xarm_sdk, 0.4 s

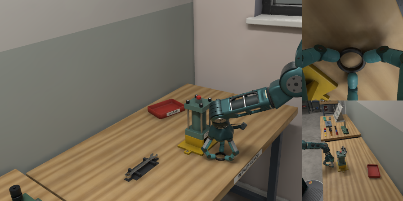R 358 193 4, 0 0 -100, -80 60 0, 43, tips 0 -32 137, 25 14 137, -25 14 137. Base. Camera -562 748 729, 87 -28 -41, -33 -94 -7
arm.set_servo_cartesian([357.8, 193.4, 3.7, 179.8, 0.1, -126.8])
arm.set_gripper_position(247)
arm.move_thumb(0.0, -32.1, 136.6)
arm.move_index(24.8, 14.3, 136.6)
arm.move_middle(-24.7, 14.3, 136.7)
base.move(0.0, 0.0, 0.0)

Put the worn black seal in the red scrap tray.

arm.set_servo_cartesian([357.9, 193.5, 4.0, 179.8, 0.1, -126.8])
arm.set_gripper_position(160)
arm.move_thumb(0.0, -28.8, 136.1)
arm.move_index(19.8, 11.3, 134.0)
arm.move_middle(-19.7, 11.3, 134.0)
base.move(-0.1, 0.0, 0.0)
